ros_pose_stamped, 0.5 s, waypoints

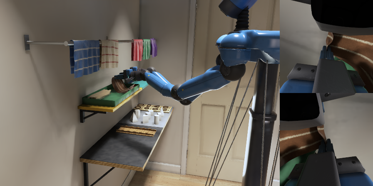R 799 -313 1193, 98 12 -13, 13 0 99, 7. L 802 -216 1189, 97 -19 -13, -13 1 -99, 3. Base. Camera 213 1439 1468, 24 -95 -22, -97 -25 2
right_pose: {position: {x: 0.7989, y: -0.3126, z: 1.1928}, orientation: {x: 0.504, y: 0.557, z: 0.498, w: 0.434}}
right_gripper: {position: 0.0066}
left_pose: {position: {x: 0.8017, y: -0.2156, z: 1.1889}, orientation: {x: -0.484, y: 0.576, z: -0.511, w: 0.416}}
left_gripper: {position: 0.0031}
base: {forward: 0.0000, left: 0.0000, turn_left: 0.000}

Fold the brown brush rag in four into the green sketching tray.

right_pose: {position: {x: 0.8073, y: -0.3131, z: 1.1924}, orientation: {x: 0.503, y: 0.556, z: 0.499, w: 0.434}}
right_gripper: {position: 0.0005}
left_pose: {position: {x: 0.8108, y: -0.2158, z: 1.1889}, orientation: {x: -0.481, y: 0.573, z: -0.514, w: 0.419}}
left_gripper: {position: 0.0000}
